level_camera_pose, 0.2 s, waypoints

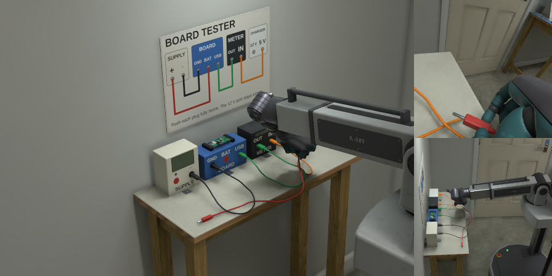R 237 978 1763, 1 94 33, 98 6 -20, 0, tips 18 37 104, 19 58 104, 7 33 71, -8 29 65, -17 31 57. Base. Camera 1041, -2 46 89, 100 4 0
R559744691501594533598506480000t500500500i500500500m500500500r500500500l500500500 B500500500

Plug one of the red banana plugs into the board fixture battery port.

R551743689494594533600508498000t500503498i501495498m500499500r500500498l501500501
